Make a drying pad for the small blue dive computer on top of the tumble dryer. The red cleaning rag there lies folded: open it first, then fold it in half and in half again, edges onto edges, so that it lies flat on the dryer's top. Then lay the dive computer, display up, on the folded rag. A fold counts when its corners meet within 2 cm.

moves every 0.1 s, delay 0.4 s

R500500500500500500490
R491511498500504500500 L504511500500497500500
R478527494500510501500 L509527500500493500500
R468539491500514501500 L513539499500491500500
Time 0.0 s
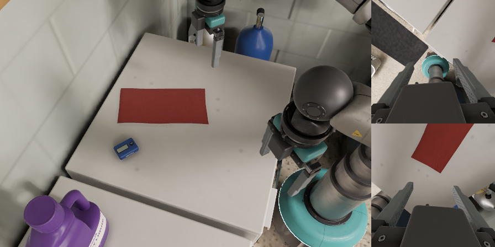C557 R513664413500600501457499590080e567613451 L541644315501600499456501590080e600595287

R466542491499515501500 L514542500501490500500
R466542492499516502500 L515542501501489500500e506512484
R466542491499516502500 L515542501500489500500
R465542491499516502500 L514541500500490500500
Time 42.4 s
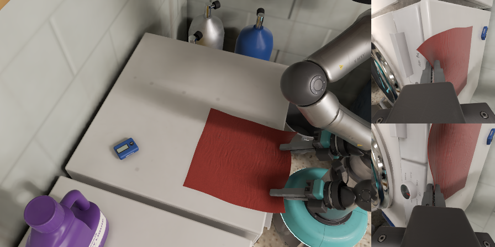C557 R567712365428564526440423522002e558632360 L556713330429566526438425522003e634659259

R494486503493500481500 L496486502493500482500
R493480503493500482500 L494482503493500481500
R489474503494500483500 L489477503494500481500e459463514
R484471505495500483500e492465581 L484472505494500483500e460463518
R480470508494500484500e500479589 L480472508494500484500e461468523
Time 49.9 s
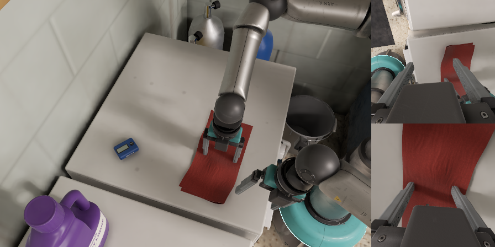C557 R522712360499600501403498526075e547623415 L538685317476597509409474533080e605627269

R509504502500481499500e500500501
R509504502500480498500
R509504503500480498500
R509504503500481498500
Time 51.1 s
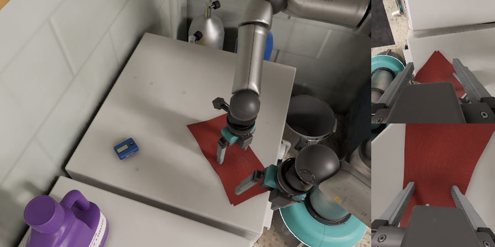C557 R531712362499600500416499445075e548623420 L538685317476597509409474533080e605626269

R508504503501480499500
R508504503501481499500
R508504503501481499500
R508504503501482499500
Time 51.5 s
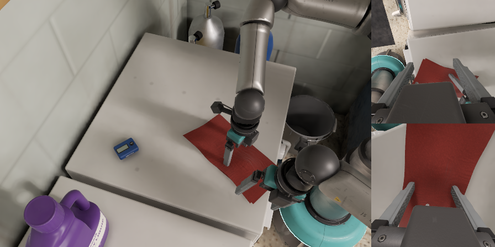C557 R534712362499600500434499424075e548622420 L538686316476597509409474533080e605627269

R506504503501488499500
R504504502
hold
hold
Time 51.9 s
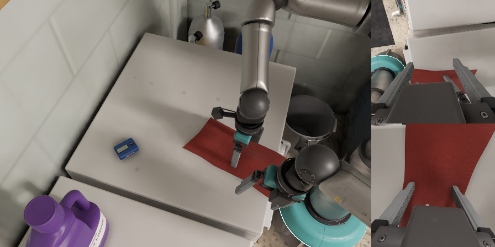C557 R536712363499600500461499408075e548621421 L538685317476597509409474533080e605626269

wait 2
R500504502501497499500
R499504503501494499500
R498504503501493499500
R497504503501493499500
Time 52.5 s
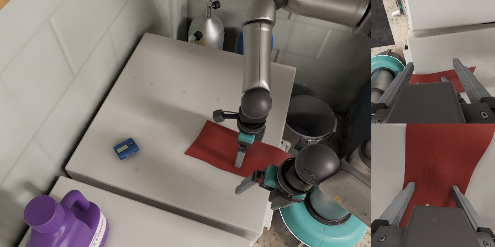C557 R537712363499600500467499406075e548621422 L538685317476597509409474533080e605626269

R496504503501493499500
R496504503501494499500
hold
R499504503501499500500
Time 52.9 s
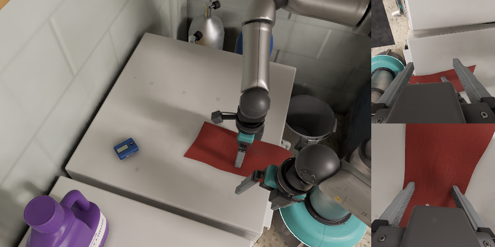C557 R536712363499600499476499403074e549622422 L538685317476597509409474533080e605626269

hold
hold
R500496502 L511503515501500504500
R500489502 L523505531502500509500
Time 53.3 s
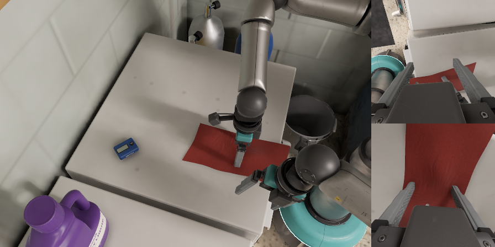C557 R535712363500600499481499402075e549622422 L538685317476597509409474533080e605626269

R498483501 L530507538503501511500
R495482502500500499500 L530508536503501511500
R485486504499501497500 L528513535502500511500
R474490507499503495500 L527518534502500510500e495518507
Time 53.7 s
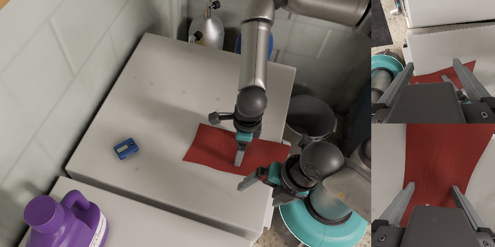C557 R535710364500600500481500402074e549621423 L542686323470595510411468532080e606627267

R465492510498504493500 L525522533502501509500e493521509
R458494511498504492500 L523525531502501509500e495535511
R456496512498505492500 L523525530503500509500e501554516
R458496511498504493500 L522523528503500508500e508561518
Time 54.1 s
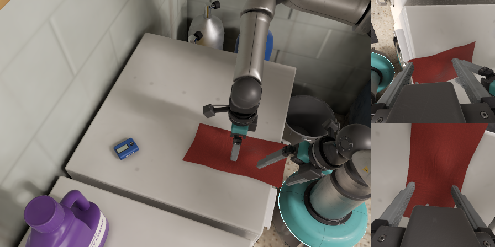C557 R529704366504600499479500402074e550620424 L555692338455588513418453532080e607633268

R474498508499503496500 L513514517501500506500e508540513
R490499503500501499500
L500501500
hold
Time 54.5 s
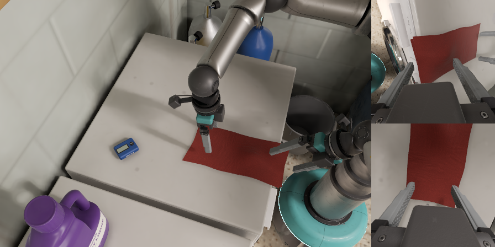C557 R513702371515599496473500404074e548622421 L564701349445582516424443531080e606647272

R500503501 L499502500501500500500
R498515504500504500500 L494512498503501502500e515516495
R497528506500507500500 L490523495504502504500e528528492
R498528505500506500500 L490523495504501504500e527525494
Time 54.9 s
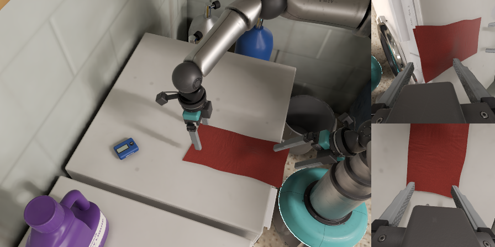C557 R509702372517598495472500404074e547623417 L566704352442580517426440531080e608657275

R499518502 L493516496503501503500e519515497
R500508500 L497508498e510507498
R500504500
hold
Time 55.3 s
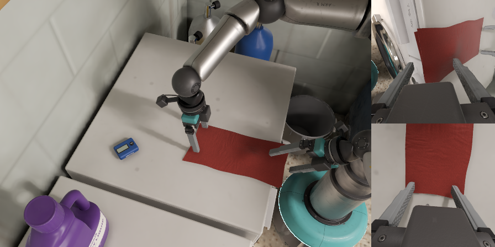C557 R508709374517598494466500406074e547627417 L563710351440577521429436529080e614663273

hold
L499500500500500500460
L499500500500500500460
L499500500500500500460
L500500500500500500460
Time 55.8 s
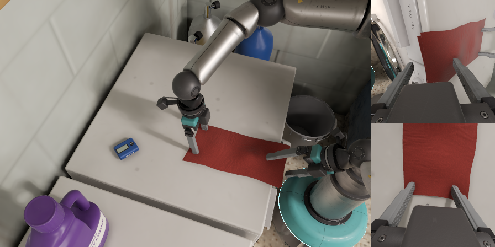C557 R508712374517598494465500406075e547629417 L562713350439575523430434529080e619667272

L500500500500500500460
L500500500500500500460
L499500500500500500460
hold
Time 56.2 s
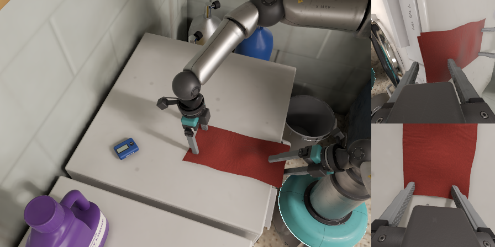C557 R508712374517598494465500406075e547629417 L562713350438575523430434529050e619667272

hold
hold
hold
L503508499
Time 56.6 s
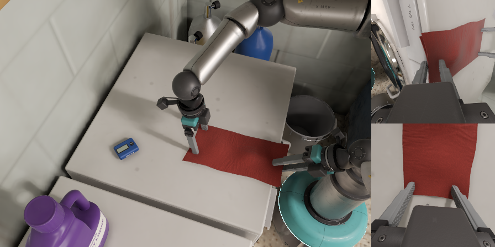C557 R508712374517598494465500406075e547629417 L562713350438575523430434529018e619667272

hold
hold
hold
hold
hold
